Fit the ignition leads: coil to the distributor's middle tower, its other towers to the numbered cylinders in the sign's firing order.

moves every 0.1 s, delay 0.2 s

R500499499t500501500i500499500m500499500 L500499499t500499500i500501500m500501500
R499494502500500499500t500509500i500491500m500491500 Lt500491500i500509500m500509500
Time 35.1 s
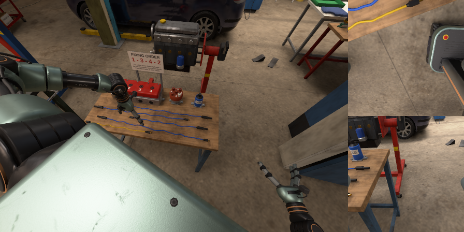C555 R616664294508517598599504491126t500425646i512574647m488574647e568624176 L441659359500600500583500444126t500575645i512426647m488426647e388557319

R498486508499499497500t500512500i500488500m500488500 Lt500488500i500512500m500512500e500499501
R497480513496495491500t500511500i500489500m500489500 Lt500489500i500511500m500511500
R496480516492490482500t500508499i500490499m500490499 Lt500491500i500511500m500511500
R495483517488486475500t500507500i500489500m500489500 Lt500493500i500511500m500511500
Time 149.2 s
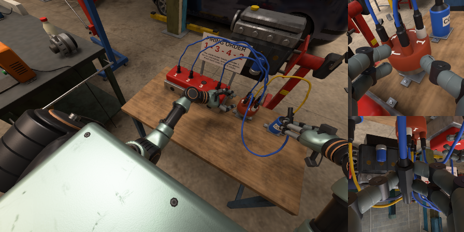C555 R602607315506557582400500507014t500483645i512515647m488513646e572628216 L570636366594531511499537407032t500525646i512476646m488476646e472625294

L459499492525506523500
L461498492521505522500
L467497493516504518500
L472497494512503513500
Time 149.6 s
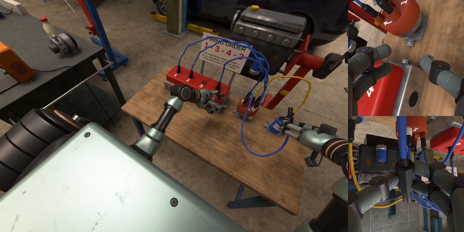C555 R602607315506557582400500507014t500483645i512515647m488513646e572628216 L553637363581555520474565428032t500525646i512475647m488476646e464628289

L480498496507502508500
L487500497503501504500
L494499498501500502500
hold
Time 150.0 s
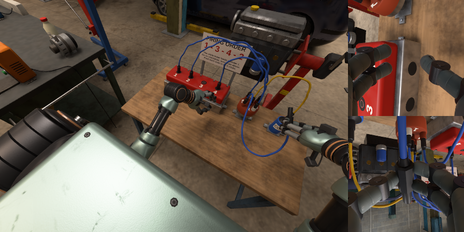C555 R602607315506557582400500507014t500483645i512515647m488513646e572628216 L543636361573564526461569439032t500525646i512476647m488476646e459630286

L500499499
hold
hold
hold
B499503500
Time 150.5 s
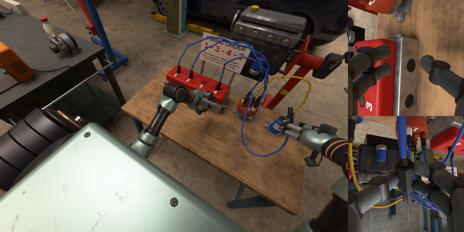C555 R602607315506557582400500507014t500483645i512515647m488513646e572628216 L542636361571565526460569440032t500525646i512476647m488476646e459630285

B498510500
B496522500
B494534500
B491545501
B489554501
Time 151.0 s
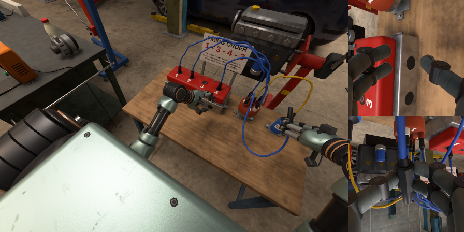C555 R602607315505557582400500507014t500483645i512515647m488513646e569628217 L541636361571565527460569440032t500525646i512476647m488476646e456630287

B488561501
B488567500
B487569500
B487569501
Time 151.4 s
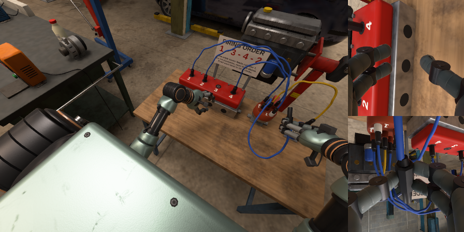C555 R602607315506557582400500507014t500483645i512515647m488513646e571628216 L542636361571565526460569440032t500525646i512476647m488476646e458630286

B487567501
B488564501
B488558500
B490550501
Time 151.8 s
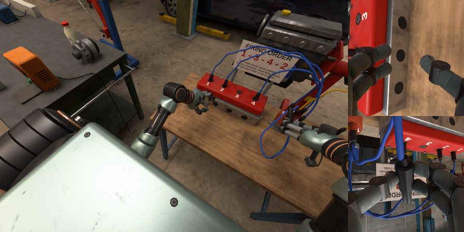C555 R602607315506557582400500507014t500483645i512515647m488513646e572628216 L542636361572565526460569440032t500525646i512476647m488476646e459630285

B492539501
B495529501
B497518500
hold
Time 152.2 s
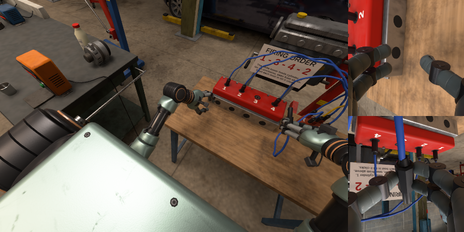C555 R603606315506557582400500507014t500483645i512515647m488513646e573628215 L543636361572565526460569440032t500525646i512476647m488476646e461630285

hold
hold
hold
hold
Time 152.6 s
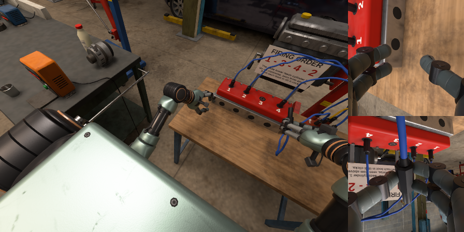C555 R603607315506557582400500507014t500483645i512515647m488513646e573628215 L543637361572565526460569440032t500525646i512476647m488476646e460630285

hold
hold
hold
hold
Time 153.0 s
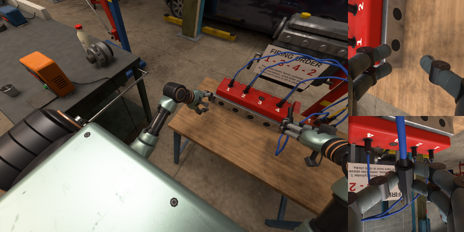C555 R602607315506557582400500507014t500483645i512515647m488513646e572628216 L542636361571565526460569440032t500525646i512476647m488476646e459630285

R504499506501501499500
R510499515503504497500
R521499521504508494500
R530501523505512490500
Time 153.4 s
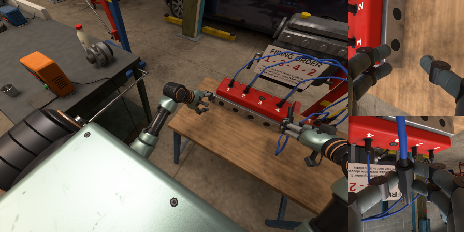C555 R603607316506557582400500507014t500483645i512515647m488513646e571628217 L542636361571565526460569440032t500525646i512476647m488476646e459630286

R538504519504515486500
R543509514502517483500t500529484i500474487m500477488
R543513506499517481500t500532482i500471485m500474486
R541517500496516479500t500535478i500469483m500472484
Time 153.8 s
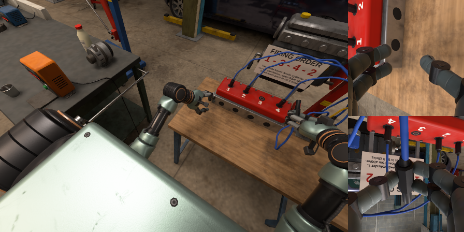C555 R612607324521551583402509519014t500483645i512515647m488513646e566627224 L542636361571565526460569440032t500525646i512476647m488476646e459630285

R536518494493515478500
R533518491490514477500
R529515489488512475500t500535479
R524512489487509474500
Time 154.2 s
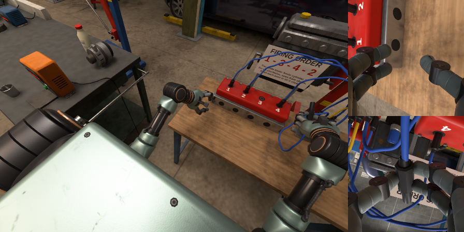C555 R632614326555543572417538541013t500484645i512515647m488513646e560628227 L542636361571565526460569440032t500525646i512476647m488476646e459630285

R520510489485507473500
R517506491484506473500
R512500494484503472500t500533481i500470484m500473485
R508496498483501471500t500528486i500475488m500478489
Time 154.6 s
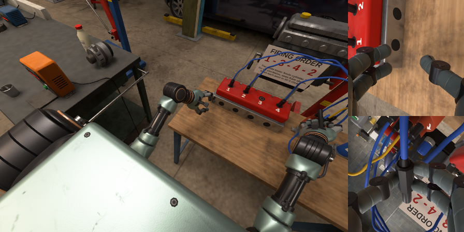C555 R643619321577531556442571540013t500484645i512515647m488513646e555628227 L542636361571565526460569440032t500525646i512476647m488476646e459630285

R503492502483499471500t500525488i500477489m500480490
R499489507483497471500
R494487512483494471500
R490486516483493472500
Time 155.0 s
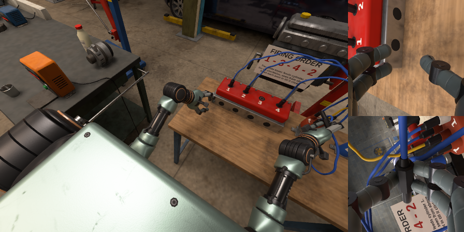C555 R647618321586511550476595521013t500484645i512515647m488513646e553628227 L542636361571565526460569440032t500525646i512476647m488476646e459630285

R487485520483492473500t500528486i500476488m500478489
R484485523483490473500t500526487i500477489m500480490
R481486526483488474500t500528486i500476489m500479490
R480489527484488475500t500526487i500477489m500480490
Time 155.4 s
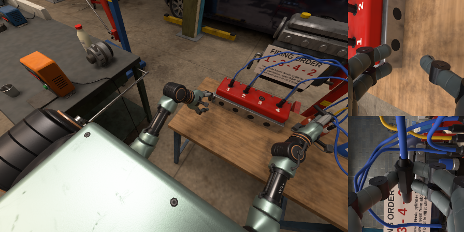C555 R644613327581490557514599496013t500483645i512514646m488513646e553628228 L542636361571565526460569440032t500525646i512476647m488476646e459630285

R479491527484488477500t500529484i500474487m500477488
R478494528483487478500t500534480i500470485m500473486
R478496528482487479500t500535478i500469483m500472484
R478499528481487478500t500532482i500472486m500475487
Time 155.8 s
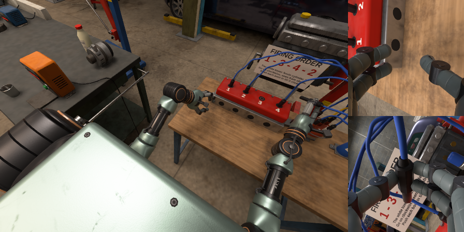C555 R635608339565480573550584479013t500483645i512514646m488513646e554627230 L542636361571565526460569440032t500525646i512476647m488476646e459630285

R479503527480486479500t500535479i500469484m500472485
R480505526480486481500
R483508525479487482500
R484510524479488482500
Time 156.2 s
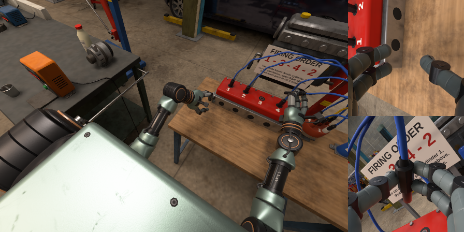C555 R626609352544485588576558471013t500484645i512514646m488513646e557626233 L542636361571565526460569440032t500525646i512476647m488476646e459630285

R488511522478488483500
R490512522477488483500t500534480i500470484m500473485
R495512520479489485500
R497513519481491487500t500535479m500472485
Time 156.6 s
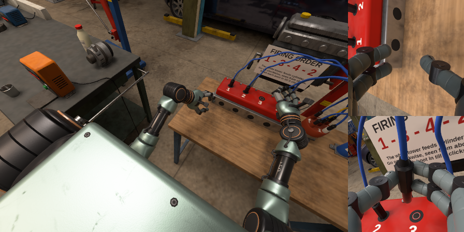C555 R619614362527505596592528473013t500484645i512514646m488513646e562622239 L542636361571565526460569440032t500525646i512476647m488476646e459630285

R499512519485493490500
R500512519490494494500
R500509514494497497500t500534480m500473485
R501506508t500529485i500475488m500478489
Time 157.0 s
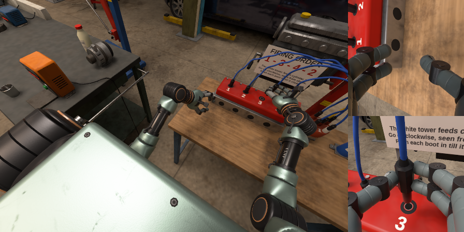C555 R618620371517527595598504481013t500484645i512514646m488513646e567616248 L542636361571565526460569440032t500525646i512476647m488476646e459630285

R500502503t500527486i500476488
Rt500525487i500477489m500480490
hold
Rt500526487
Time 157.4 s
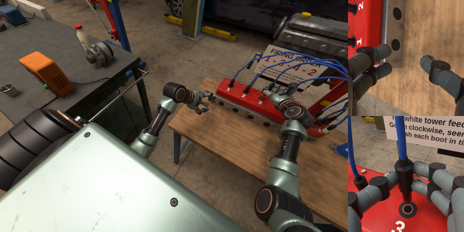C555 R618623375515531594599500484013t500484645i512514646m488513646e569613252 L542636361571565526460569440032t500525646i512476647m488476646e459630285

hold
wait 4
R500502499499499500500
R500506498497499501500
R500508498
